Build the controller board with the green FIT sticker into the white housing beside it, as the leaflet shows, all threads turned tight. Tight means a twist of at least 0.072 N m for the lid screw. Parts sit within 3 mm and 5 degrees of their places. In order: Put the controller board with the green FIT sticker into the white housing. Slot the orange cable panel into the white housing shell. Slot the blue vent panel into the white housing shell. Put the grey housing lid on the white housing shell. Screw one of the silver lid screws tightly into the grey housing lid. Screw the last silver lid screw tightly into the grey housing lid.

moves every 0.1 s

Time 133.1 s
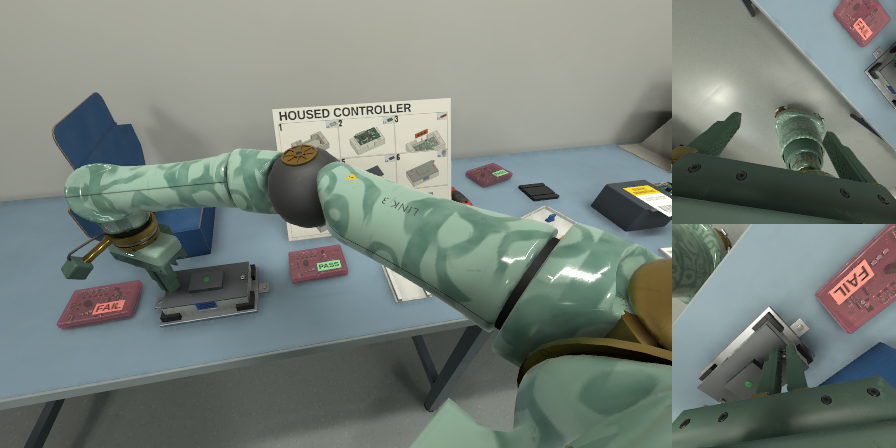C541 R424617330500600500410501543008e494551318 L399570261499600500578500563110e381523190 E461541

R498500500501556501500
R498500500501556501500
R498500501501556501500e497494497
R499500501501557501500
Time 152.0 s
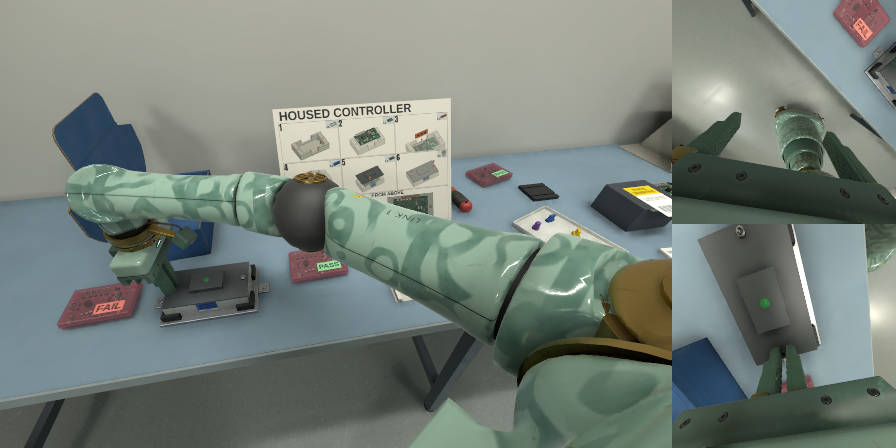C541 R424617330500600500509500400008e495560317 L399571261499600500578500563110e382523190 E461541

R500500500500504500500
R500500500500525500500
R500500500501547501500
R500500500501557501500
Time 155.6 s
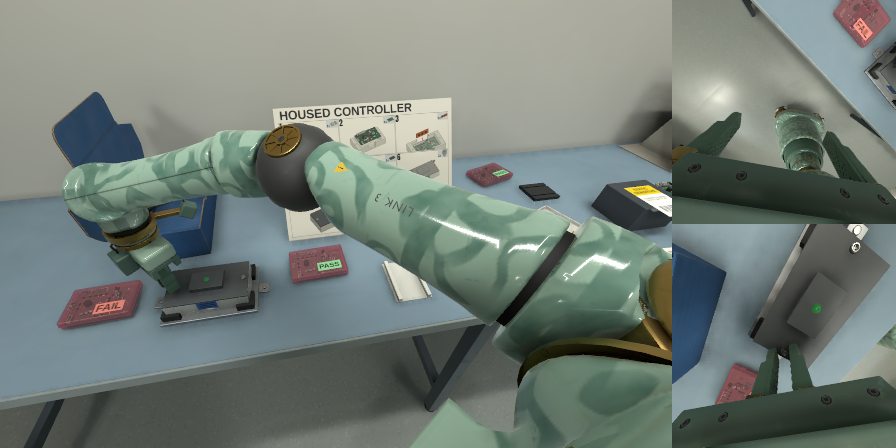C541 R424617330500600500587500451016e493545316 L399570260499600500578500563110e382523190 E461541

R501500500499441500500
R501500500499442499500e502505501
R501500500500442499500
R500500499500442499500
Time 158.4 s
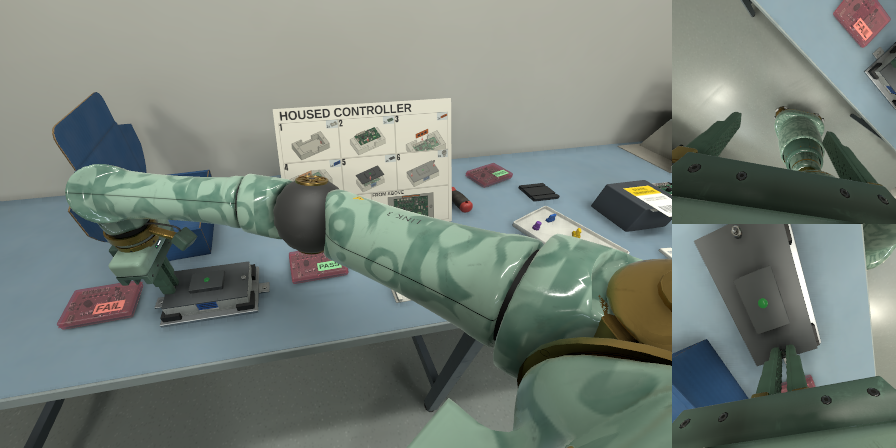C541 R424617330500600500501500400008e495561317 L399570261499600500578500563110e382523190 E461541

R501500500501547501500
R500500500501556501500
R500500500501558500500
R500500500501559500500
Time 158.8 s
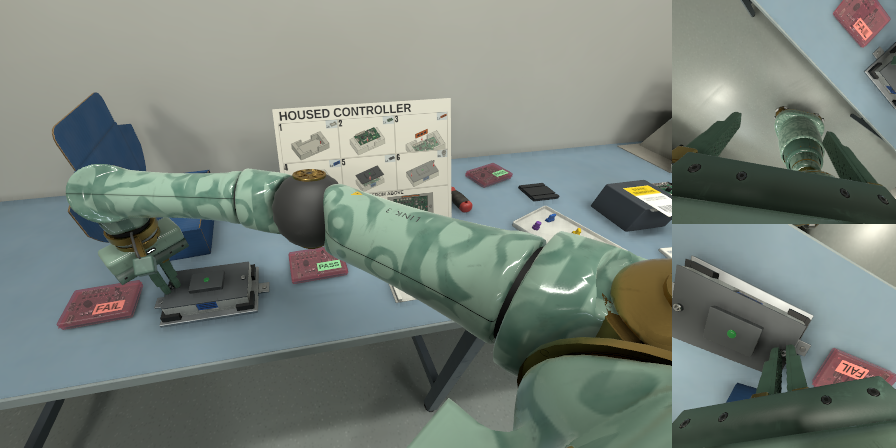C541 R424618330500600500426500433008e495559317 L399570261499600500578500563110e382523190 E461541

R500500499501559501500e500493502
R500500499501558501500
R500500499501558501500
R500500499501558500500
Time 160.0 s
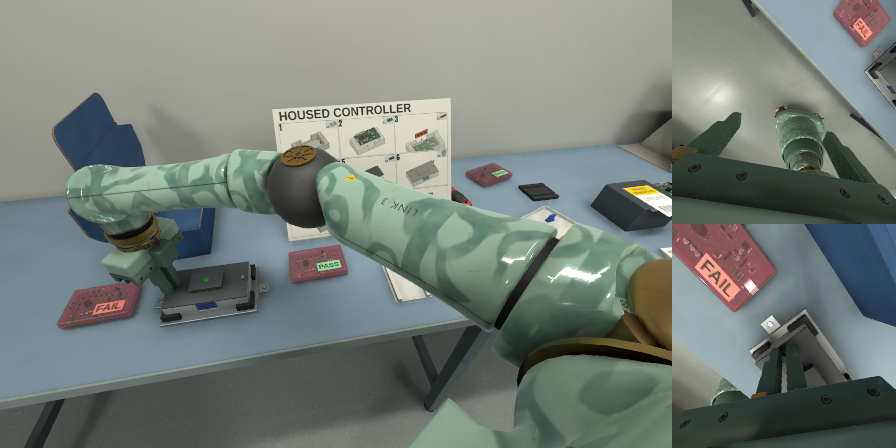C541 R424618330501600500536500593008e494552318 L399570261499600500578500563110e381523190 E461541

R499499501501558501500
R499499501501558501500
R499499500501558501500e497492499
R499499500501558501500
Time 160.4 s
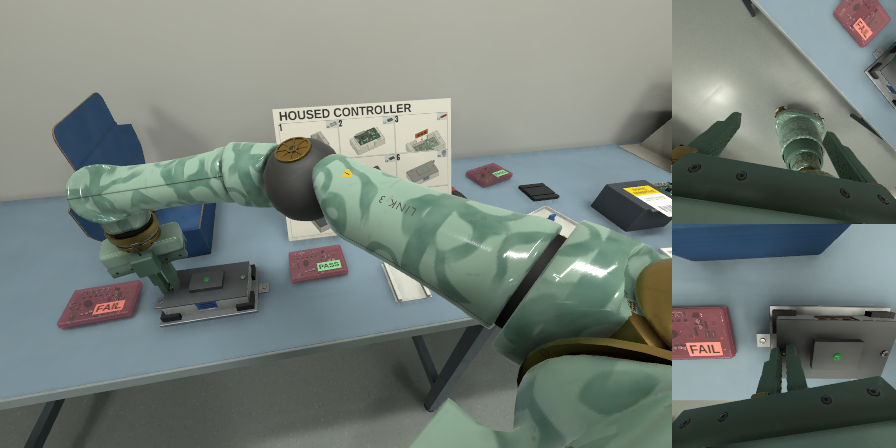C541 R424618330500600499595500531008e494549318 L399571261499600500578500563110e382523190 E461541

R499499500501558501500
R499499501501559501500
R499499501501559501500e497491497
R499499501502558500500
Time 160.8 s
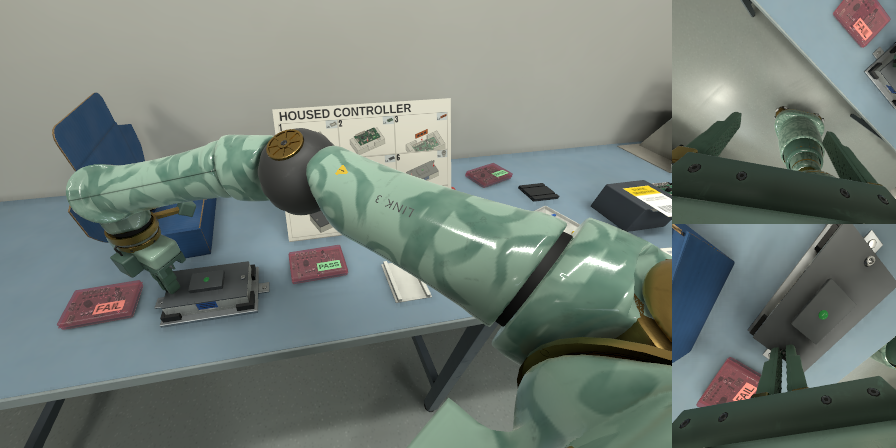C541 R424618330500600499583499445008e493546317 L399571261499600500578500563110e382523190 E461541

R500499500501554500500
R500499500501534501500
R500499500501512500500
hold
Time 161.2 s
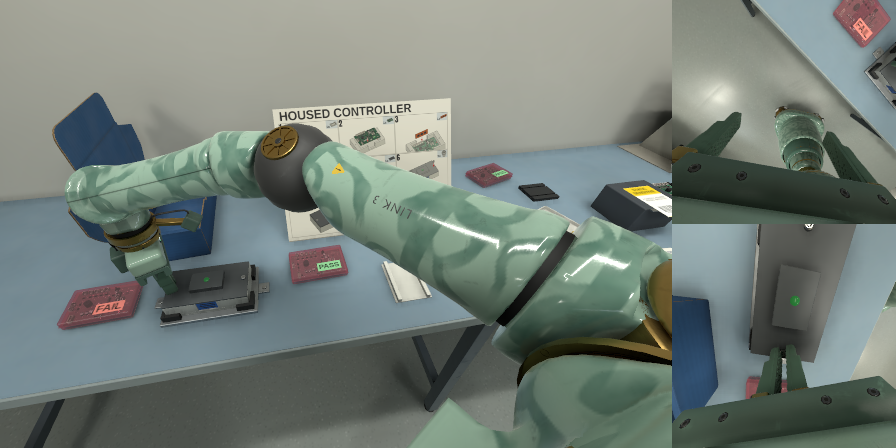C541 R424618330501600500554500416008e493545316 L399571261499600500578500563110e382523190 E461541

hold
R500499500500500500510
R500498500500496500508
R500498500501476500500
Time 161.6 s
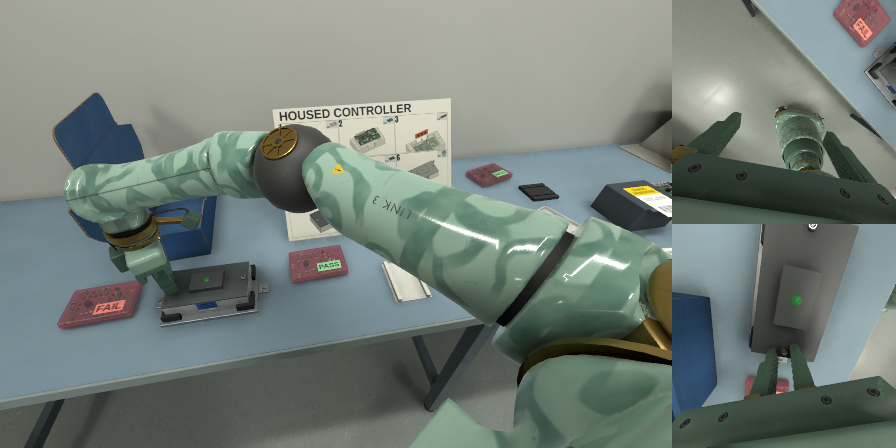C541 R424618330500600500560500420016e493545316 L399571261499600500578500563110e382523190 E461541

R501499500500456500500
R501500500499448499500e502504501
R501500500500446499500
R500500499500445500500
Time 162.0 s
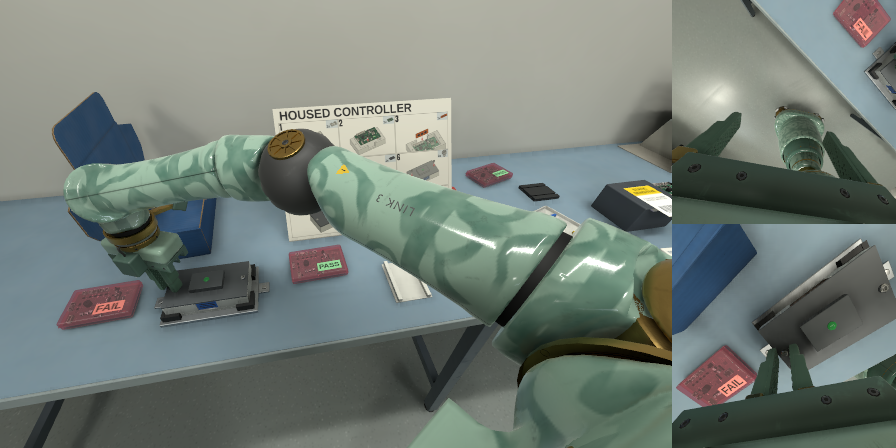C541 R424617330500600500599500488016e494546317 L399570261499600500578500563110e382523190 E461541

R500500499499446500500
R501500500500446499500
R501499500500446499500
R500500499499446499500e500504499
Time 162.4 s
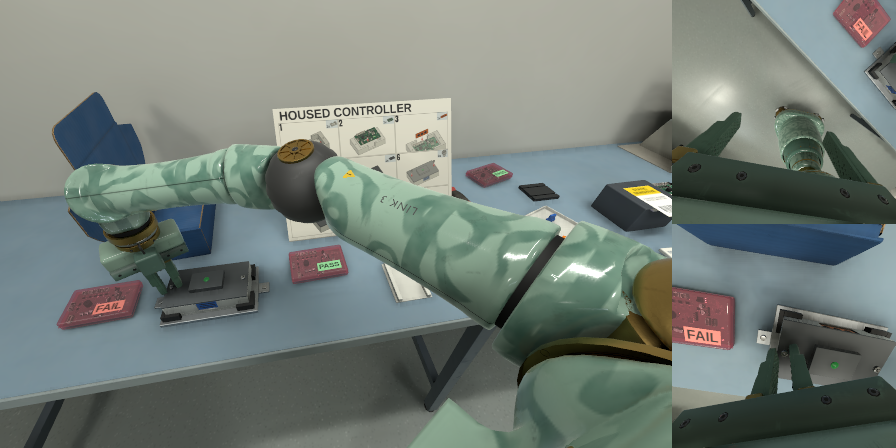C541 R424617330500600500576500565016e494550318 L399570261499600500578500563110e382523190 E461541

R500500499499446499500
R500499499500446500500
R501500500500446500500
R501500500500445499500
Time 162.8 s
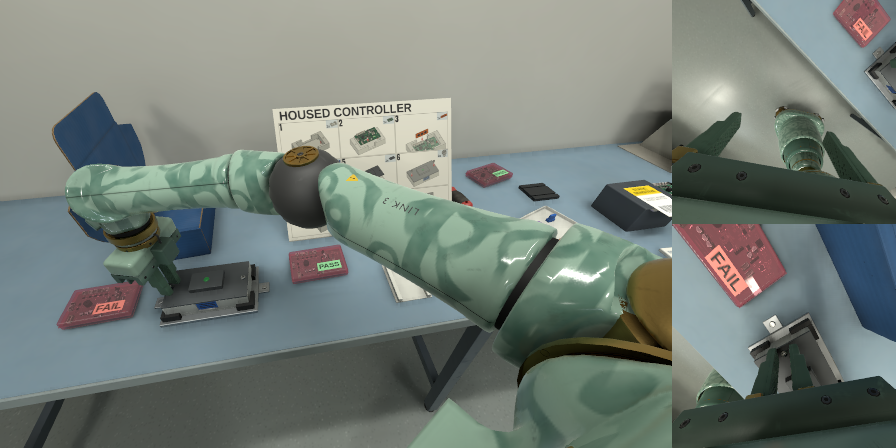C541 R424617330500600500503500600016e495552318 L399570260499600500578500563110e382523190 E461541

R500500500500445499500
R500499499499446499500e500503499
R501499499499446499500
R500499499499446500500
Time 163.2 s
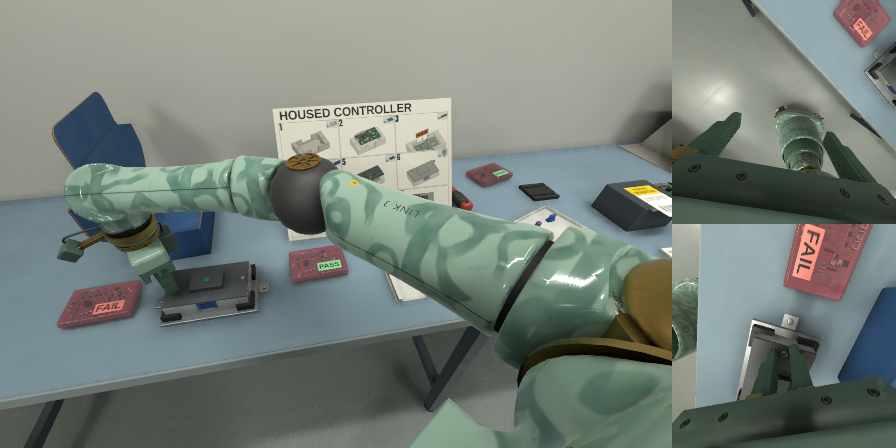C541 R424617330501600500428501569016e495555318 L399570260499600500578500563110e382523190 E461541

R500500500500445500500
R501500500500446500500
R501500500500446499500e500502499
R500500500500445499500
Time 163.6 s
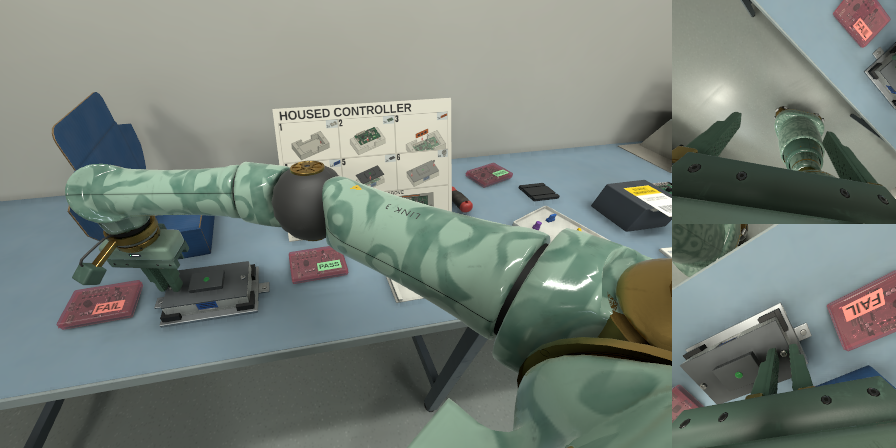C541 R424617330501600500400501494016e495557318 L399570261499600500578500563110e382523190 E461541

R500500499499449500484
R501500499499468500500
hold
hold
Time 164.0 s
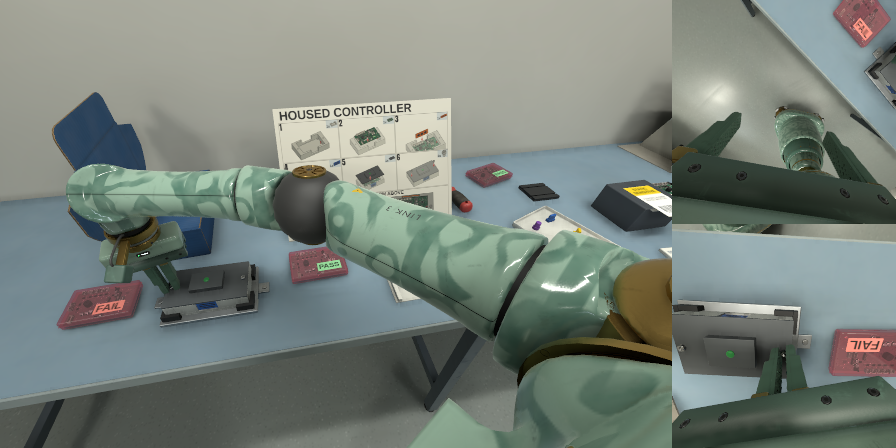C541 R424617330500600500410500456008e495558317 L399570261499600500578500563110e382523190 E461541

R500500500500504500500
R500500500501523500500
R500500500501544500500
R500500500501553501500e500494501
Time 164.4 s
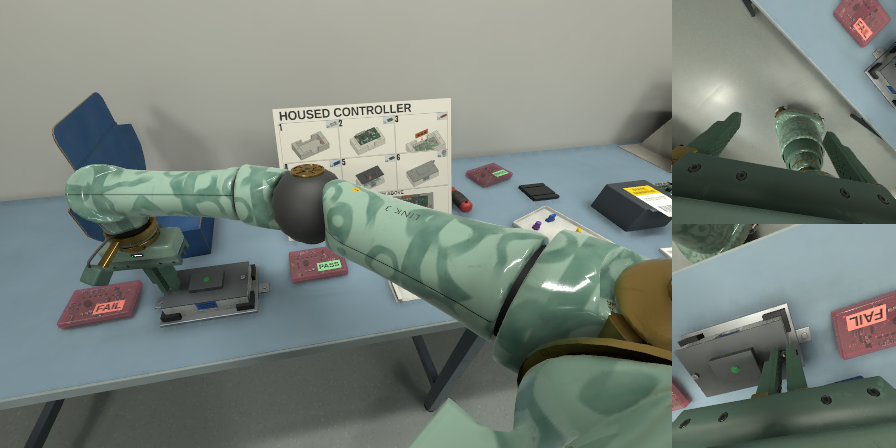C541 R424618330501600500400501500008e495558317 L399570261499600500578500563110e382523190 E461541

R500500500501554501500
R500500500501554501500
R500500500500555501500
R500500500500555501500e499494501
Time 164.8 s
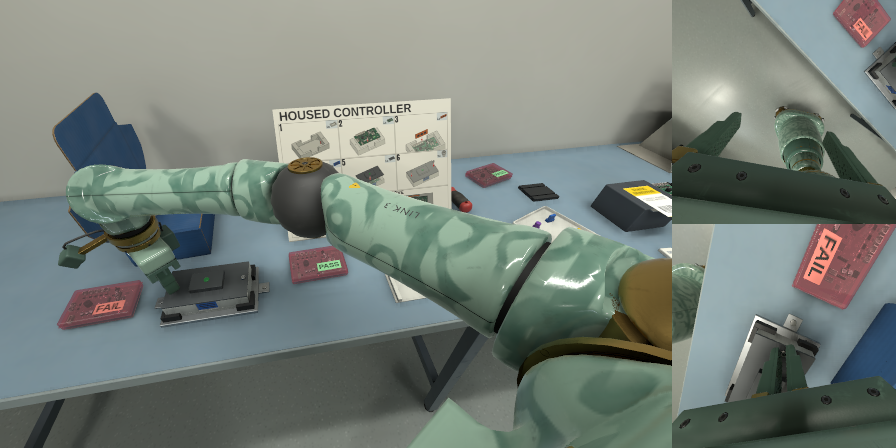C541 R424618330500600500433500574008e495556318 L399571261499600500578500563110e382523190 E461541

R500500500501554501500
R500500500501554500500
R500500500501554501500
R500500500501554501500e499493501
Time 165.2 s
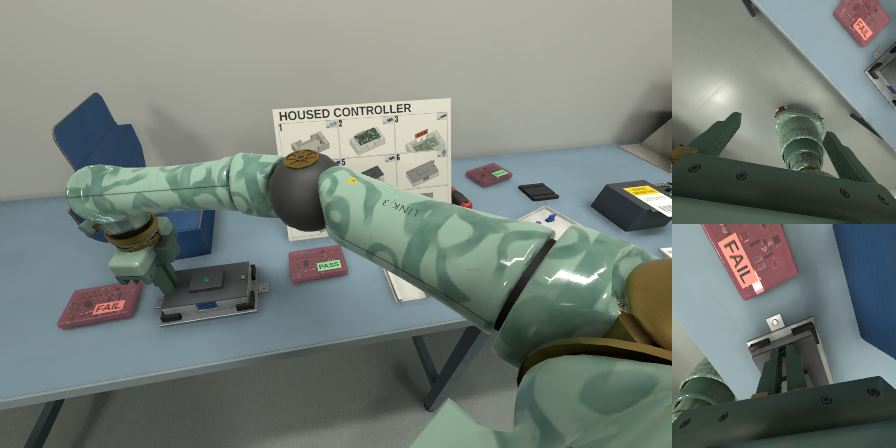C541 R424618330500600500509500600008e495553318 L399571261499600500578500563110e382523190 E461541

R500500500501555501500
R500500500501555500500
R500500500501555501500
R500500500501554501500
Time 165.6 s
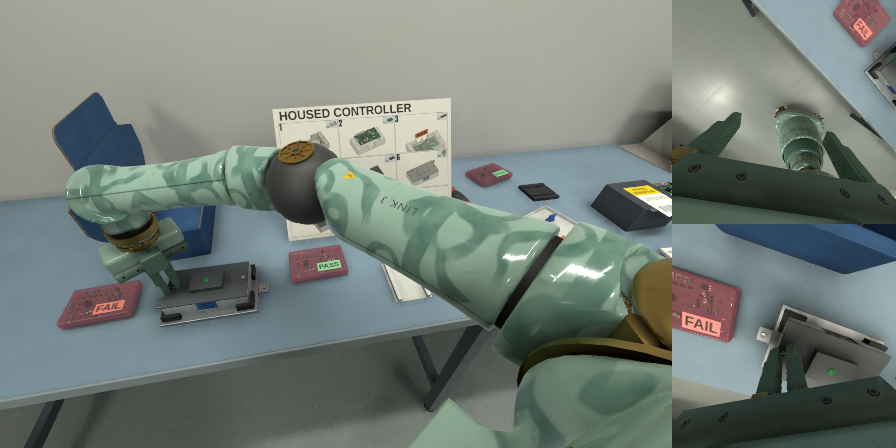C541 R424618330500600500580500560008e494551318 L399570261499600500578500563110e382523190 E461541

R500500500501554501500e498492499
R500500500500555501500
R499500499500555501500
R499500499501555500500
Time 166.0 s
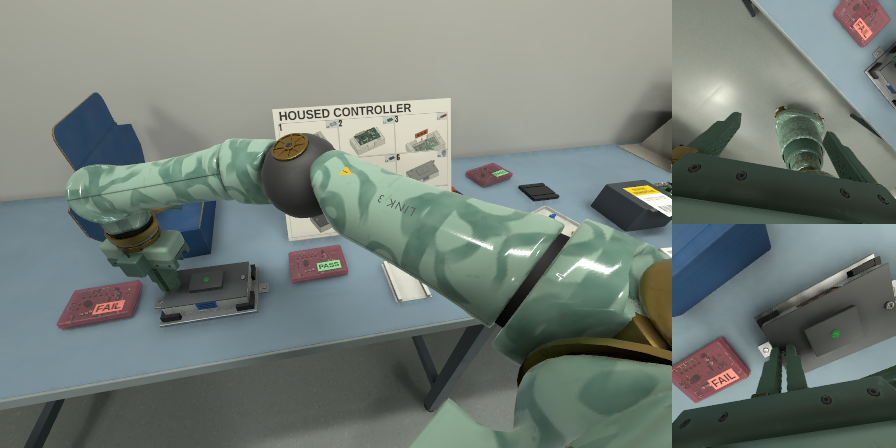C541 R424618330501600500598499482008e494548317 L399570261499600500578500563110e381523190 E461541

R499500500501555501500e497492497
R499500500501555501500
R499500500501551501500
R499500500500532501500
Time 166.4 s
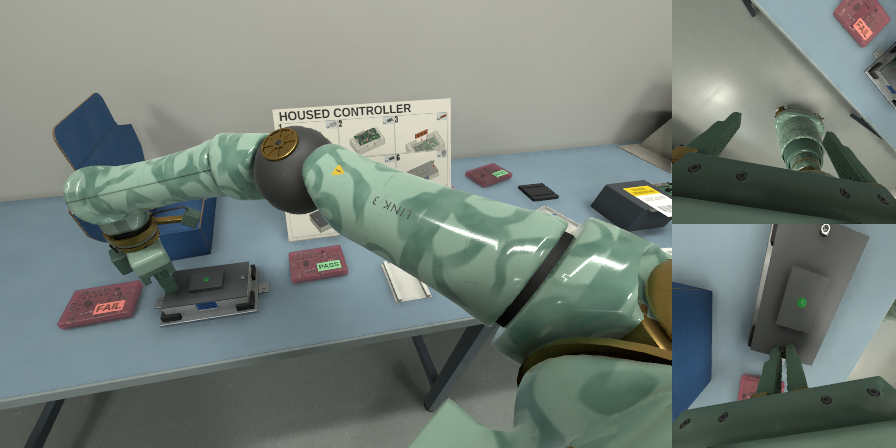C541 R424618330501600500559500419008e492545316 L399571261499600500578500563110e382523190 E461541

hold
hold
hold
R500499501501500500510
R500499501500497500508
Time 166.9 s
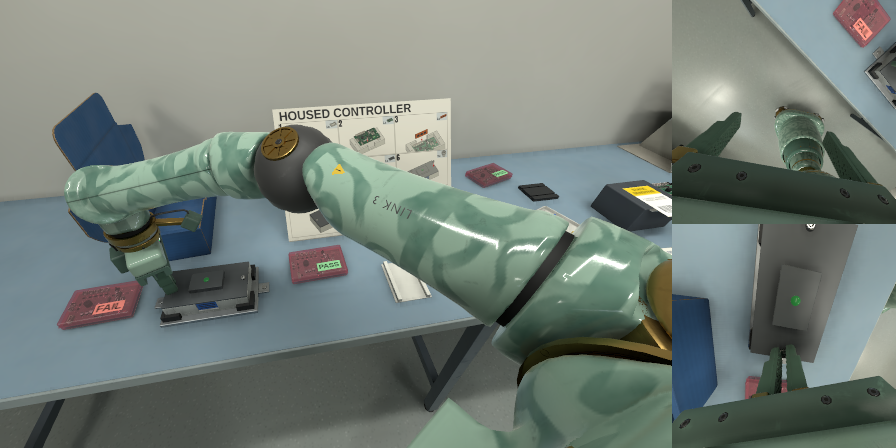C541 R424618330501600500555500416010e493545316 L399571261499600500578500563110e382523190 E461541

R500499500500479500500
R501499499500460500500
R501499500500453500500e502502503
R500499500500452499500
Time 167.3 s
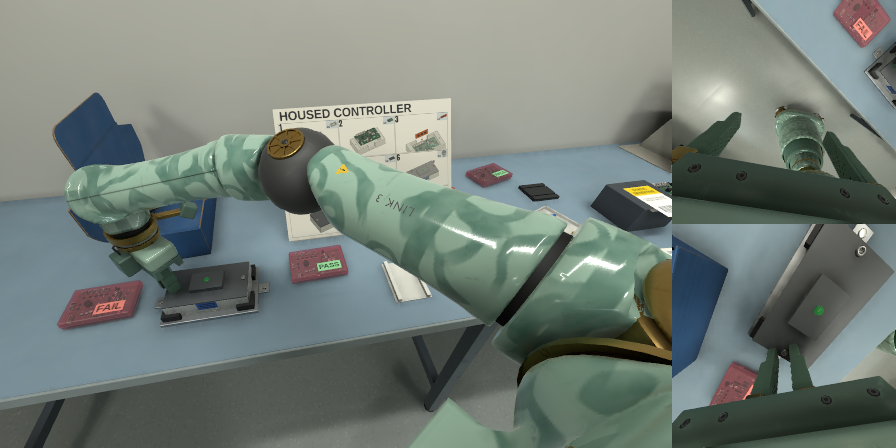C541 R424618330500600500588500453016e493546317 L399571261499600500578500563110e382523190 E461541

R500499500500451499500
R500500499499451499500
R501500499499452499500
R501500500500452500500
